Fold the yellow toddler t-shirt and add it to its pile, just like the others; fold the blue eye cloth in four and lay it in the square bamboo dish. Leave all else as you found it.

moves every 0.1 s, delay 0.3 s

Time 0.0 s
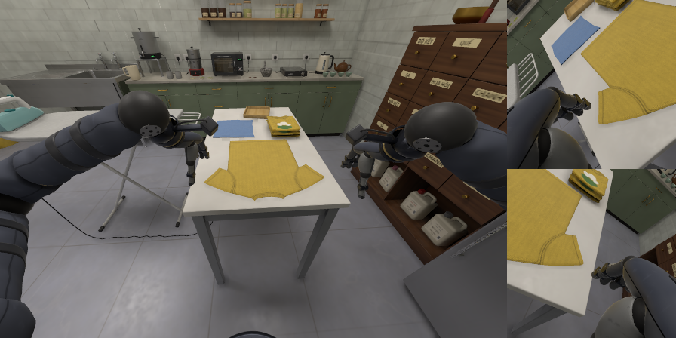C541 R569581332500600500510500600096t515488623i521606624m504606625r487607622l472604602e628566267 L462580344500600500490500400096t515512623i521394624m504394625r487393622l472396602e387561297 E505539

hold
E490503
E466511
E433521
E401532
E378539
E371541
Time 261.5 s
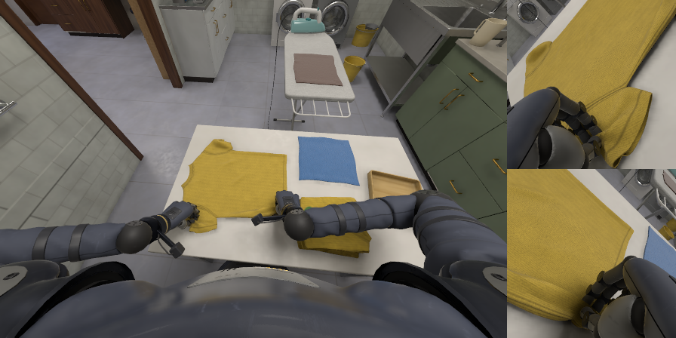C559 R525658302500600503502497600000t517544620i521559624m504558624r487556622l472558609e605601280 L445658291501600502456503410000t517454620i521441624m504442624r487443622l472440609e365571251 E500557

Ri500485494m500493497 L501501502t501484492i499515494m501505498r500502500l500502500
Rt501518491r500498500l500498500 L501501502i499516494
R500502501t501519491
L500501501m500505498
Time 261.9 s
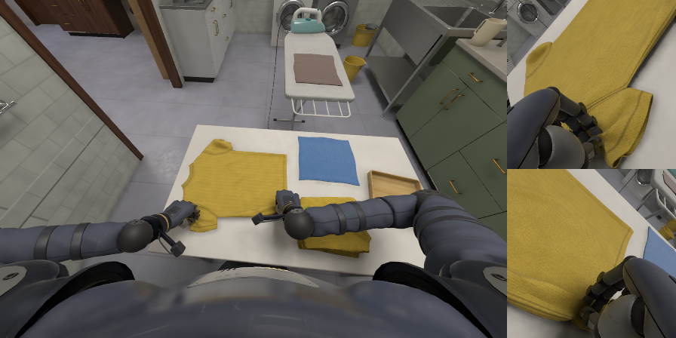C559 R525658302500600503502497600000t517544621i521559625m504558624r487555622l472557609e606601280 L446658291501600502456503410000t517453620i522441625m504444624r487445622l472443609e365571251 E500557

Ri498484494 Lt501483492r500501499l501501500
hold
Lm500505498
Rm500492497r500499500l500499500 Li497516494m500506498r500501500l500501500
hold
Lt502482492
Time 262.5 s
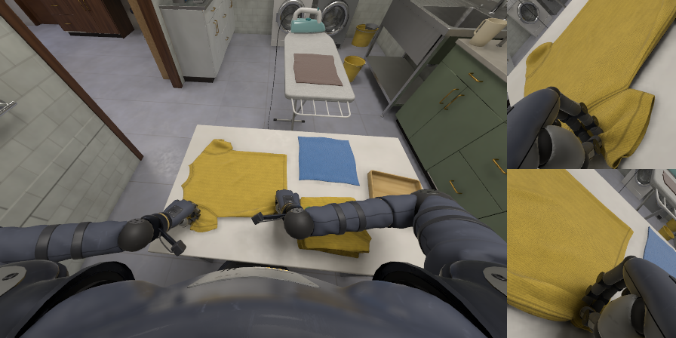C559 R525657302500600503502497600000t517544621i521559625m504557624r487553622l472555609e606601280 L446658292501600502456503410000t517453621i522442625m504444624r487447621l473445609e365571251 E500557

Rt502520491 Lt502482491i499517493l500501500
R501503500i500483494 Lm501506498r500501500
Lt502482490i499518493m501507497
Rm501492497r500499500l500499500
Rt501521490i498483493m501491497
Rr500499500 Lt502481491
Ri497483493r500499500
Rl501499500 Ll500501500
Lr500501500
Lt502481490i498518493m501507497
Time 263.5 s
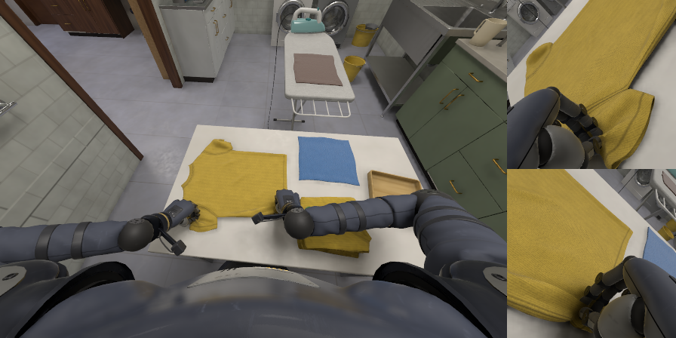C559 R525657303500600503502497600000t517544622i523558626m504556625r487551622l472553609e606601280 L446657292501600502456503410000t516453621i521442626m504445624r487448621l473446609e365571252 E500557

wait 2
Li500519492
Lt502480490m500508497
hold
Lt501480490l500501500
Lr500501500
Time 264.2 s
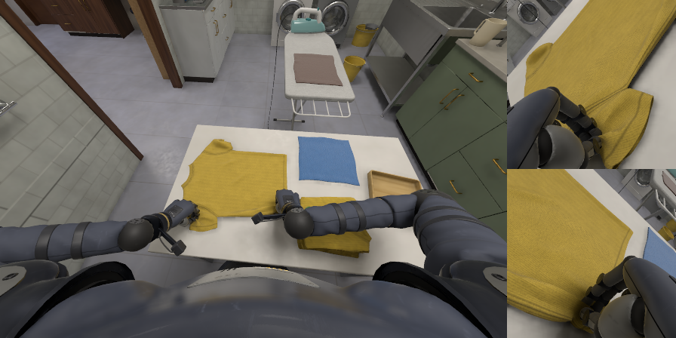C559 R525657303500600503502497600000t516544622i520558626m504556625r487551622l473552609e606601280 L446657292501600502456503410000t517453621i521441626m504444625r487449621l473447609e365571252 E500557

hold
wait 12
R501501500497500500500 L500496500498498501500
R501499500495500500500 L500490501496496501500
R500497501495500500500t502522489 L500487503495496501500
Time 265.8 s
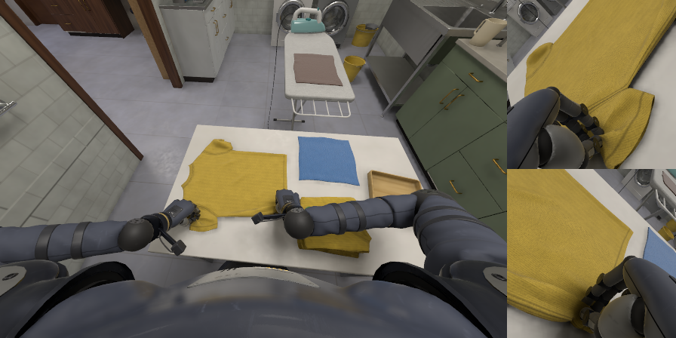C559 R525657303500600503502497600000t516544622i520558626m504556625r487551622l473552609e606601280 L446657292501600503456503410000t518453621i523442626m503446625r487450621l472448609e365571251 E500557

R500496502495501501500 L500487504495497501500
R500496502495501501500e501493505 L500488505495497501500
R501496502495500500500 L501489506495496501500
R500496503495500500500 L501489507495496501500
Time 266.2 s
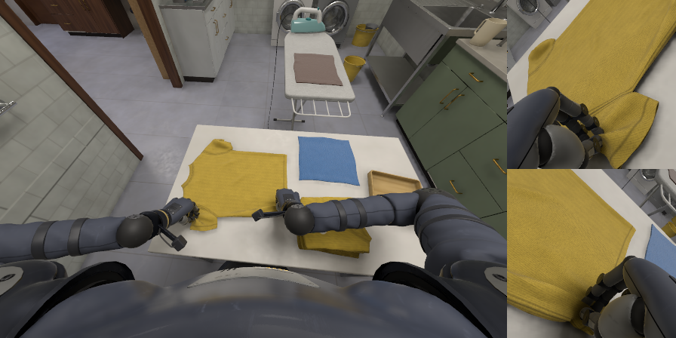C559 R525657302500600498502502600000t516544622i520558626m504556625r487551622l473552609e606600280 L446654292500600498460498408000t518453621i523442626m503446625r487450621l472448609e365570252 E500557

R500497503495501501500i500482493 L501489508495497501500
R500497503495501501500 L501489509495497501500
R501497503495501500500 L501489509495497501500e502495512
R501496504495500500500m501491496 L501490510496496501500
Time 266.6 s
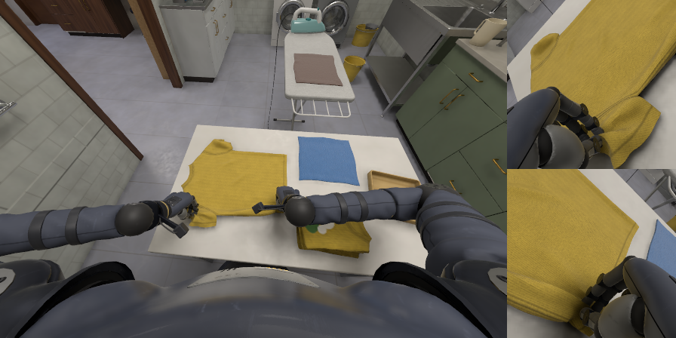C559 R525655303499600491503509600000t516544622i520558626m504556625r487551622l473552609e606598282 L446649294499600490465491407000t518453621i523442626m503446625r487450621l472448609e365569254 E500557

R501496504495500500500r500499500 L501491511495496501500
R501497504495501500500 L501491512495497501500
R500498504495501501500 L501491513495497501500
R500497505495500501500 L501492513495496502500
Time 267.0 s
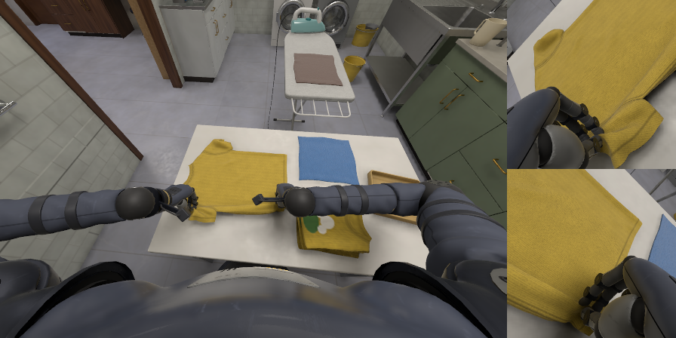C559 R526654304498599483503517598000t515544622i523556626m504556625r487551622l473552609e607596284 L446644298498599484470484406000t517453621i523442626m503446625r487450621l472448609e366567259 E500557

R501497505495500500500 L501493514495496502500
R501498505496501500500 L501493515496497501500
R500498505496501500500 L502494515496497501500
R500498504495500500500 L501495514495497502500
